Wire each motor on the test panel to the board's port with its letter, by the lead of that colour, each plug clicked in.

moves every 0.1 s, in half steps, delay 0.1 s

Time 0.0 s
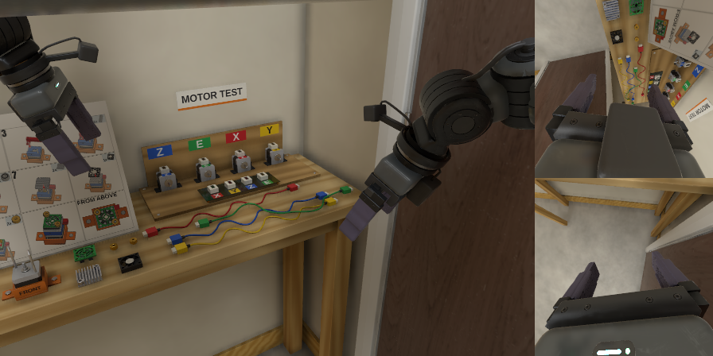C525 R533581379467589530569501572094e589522290 L422558399526593524482480596094e371487317

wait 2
L507504499501498498500
L516508499499496497500
L523514499500492496500
L531518501501488494500
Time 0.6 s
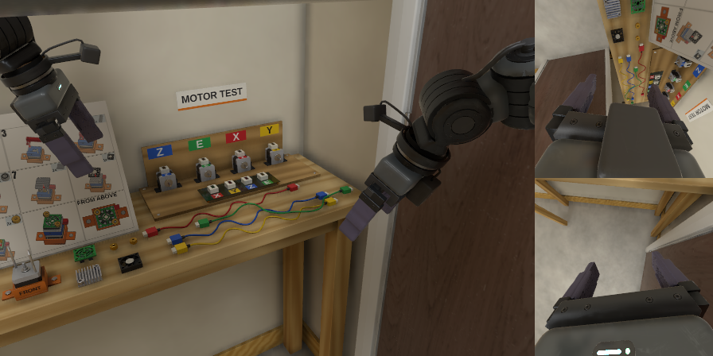C525 R533581379467589530569501572094e589522290 L423559399527593524481481596094e372488317

L542522497500486491500e513536493
L554524496501482489500e518546491
L560528493500478487500e519548490
L565526493499474484500e521550486
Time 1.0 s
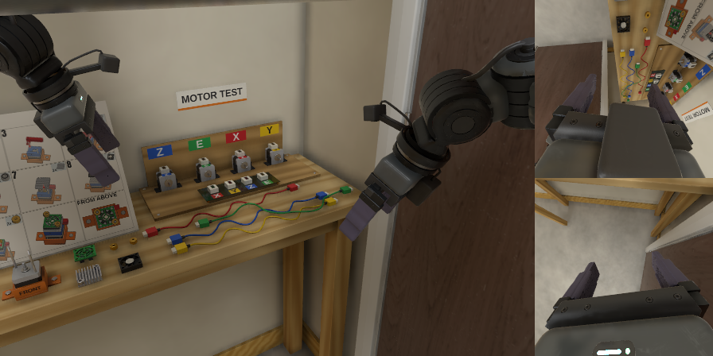C525 R533581379467590530569501572094e589522290 L432564398530591528469482593094e374495316

L572526492500470482500e527558483
L578524489499466479500e530562477
L580522485497462476500e534564475
L581518484495458475500e539566468
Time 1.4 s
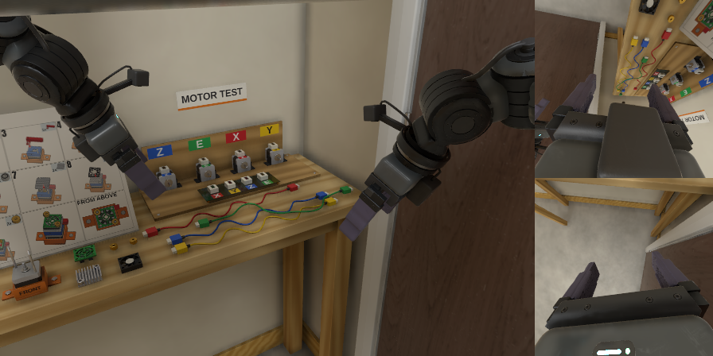C525 R534581379467590530569501572094e589522290 L448569396535587535446488584094e380508312

L580514481492454471500e544566462
L577510477490448468500e547566457
L569506475488444467500e551566450
L563502474485440465500e556564446
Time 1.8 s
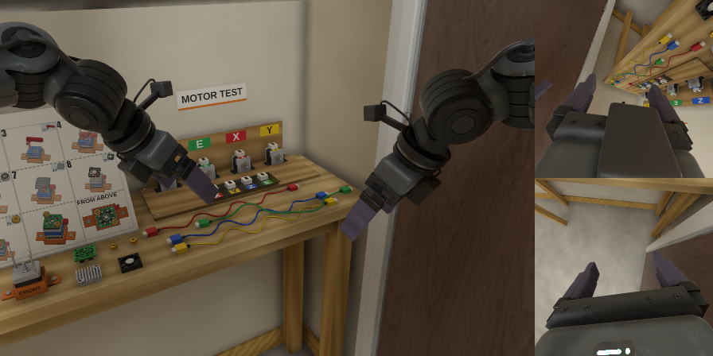C525 R533581379467590530569501572094e589522290 L466573392539581543419508559094e390522304

L556500471480436465500e561560439
L546498468478434464500e564554434
L535500464476430463500e565548428
L524502458471428465500e568542425
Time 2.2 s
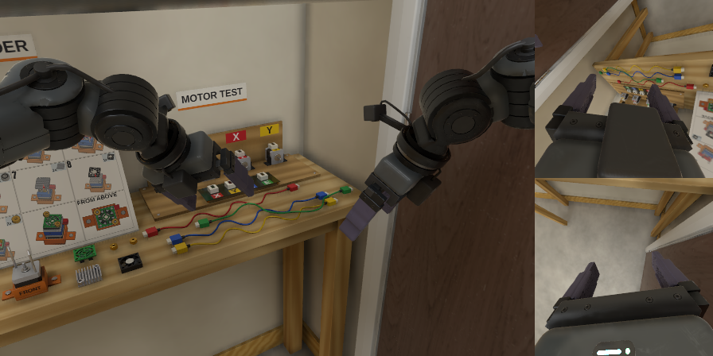C525 R534581379467590530569501572094e589522290 L478573385538577551408537512094e403536291

L515504454468428465500e570534426
L506508449467426465500e569526423
L498512443463426467500e568518421
L493514435462426469500e568510422
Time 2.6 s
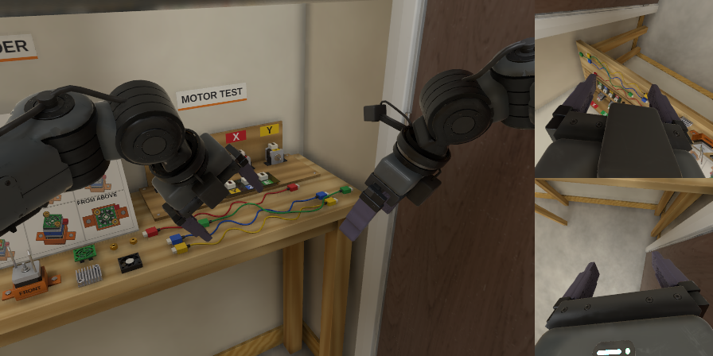C525 R533581379467590530569501572094e589523290 L482574375531580551432556453094e419544274

L491514430460428472500e564504425
L487516426458430476500
L486516423459432479500
L488518419460436481500
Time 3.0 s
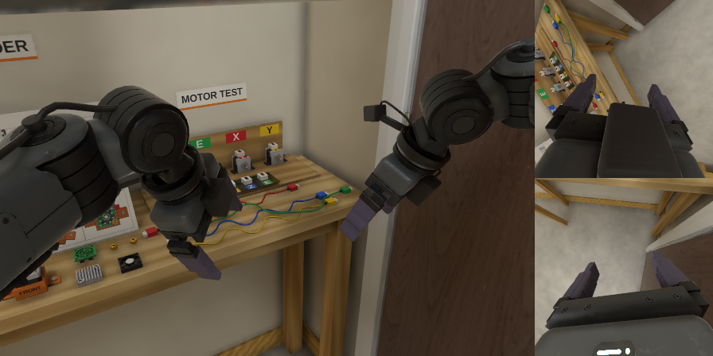C525 R533581379467589530569501572094e589522290 L480577359523589539483544412094e434544257

L488516415459440483500
L492514417460444486500e556480444
L492510419463448490500
L493508427466454491500
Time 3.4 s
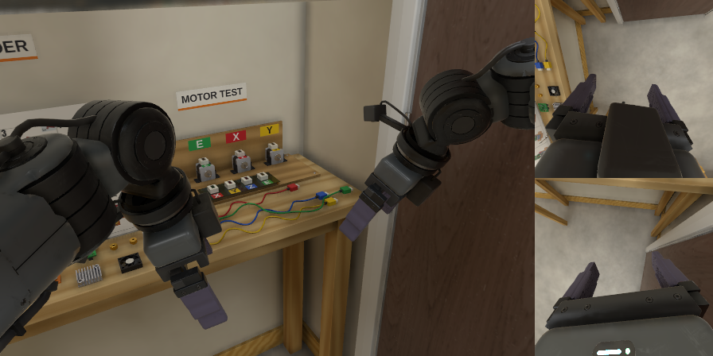C525 R534581379467590530569501572094e589522290 L477580341522595521532513406094e446541243

L496506430468458492500
L499502436470464493500e537478468
L497500444473470495500e534480473
L499500454479476498500e525482479
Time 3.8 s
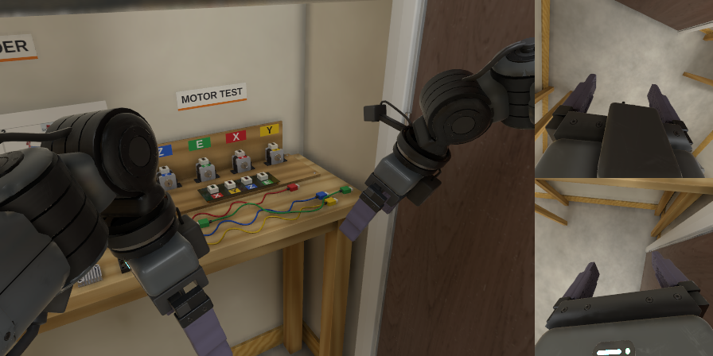C525 R533581379467590530569501572094e589522290 L476582325523597504561488422094e454535233

L501500464485482499500e516486483
L500500475489488499500e508492489
L500500487494494499500e505496496
hold
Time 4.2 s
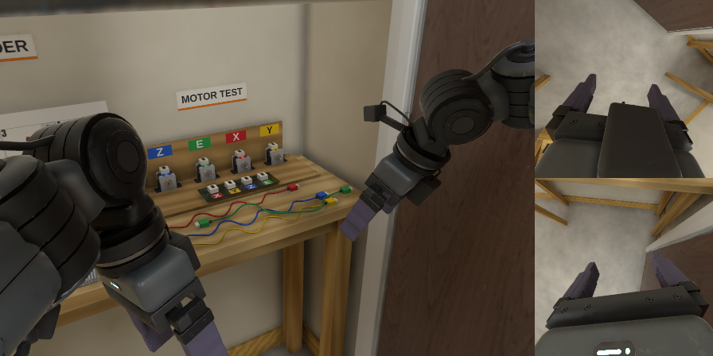C525 R533581379467590530569501572094e589523290 L476582317525597495572478434094e458532229

hold
hold
B501501499
B506505495
B513509488
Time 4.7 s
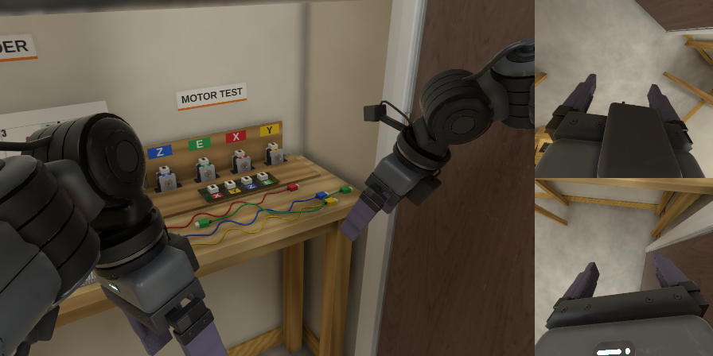C525 R533581379467590530569501572094e588522290 L476582316525597494572477434094e458532229

B520514482
B526519477
B531524472
B536527466
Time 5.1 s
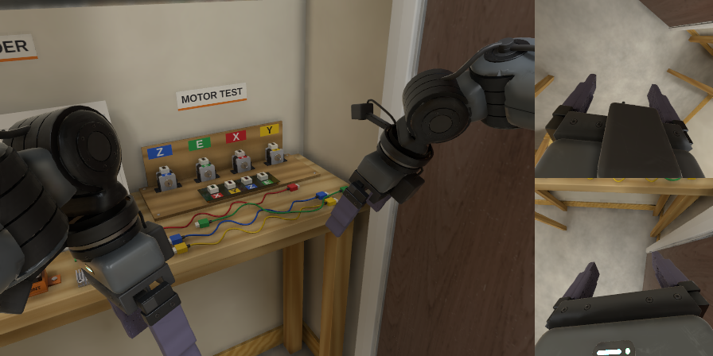C525 R528581382469589532573501568094e579522290 L467582323525597493568477430094e446532236

B542530462
B546533459
L497498501500498500500 B550535455
B552537453
